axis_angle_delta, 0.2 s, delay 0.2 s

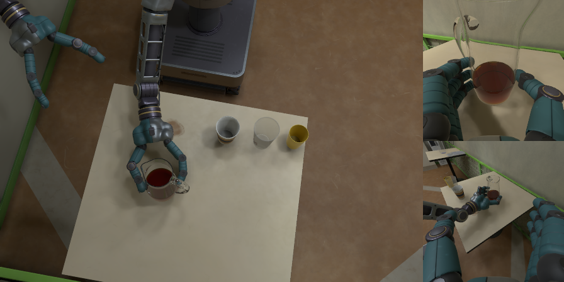R 846 -323 315, 52 74 -42, 82 -57 0, 202, tips 0 -119 232, 37 116 235, 0 116 235, -37 116 235. L 1076 15 64, 91 34 -23, 35 -94 -1, 114, tips 0 72 232, 37 -65 234, 0 -70 234, -37 -67 235. Camera 1476 202 1701, -34 -2 -94, -17 98 4

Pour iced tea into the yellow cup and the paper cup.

right position: 0.0 0.0 0.0; thumb: 0.0 0.0 0.0; index: 0.0 0.0 0.0; middle: 0.0 0.0 0.0; ring: 0.0 0.0 0.0
left position: 0.0 0.0 0.0; gripper: 9.6; thumb: 0.0 -3.5 -0.5; index: 0.0 2.1 -0.2; middle: 0.0 2.1 -0.1; ring: 0.0 2.3 -0.2
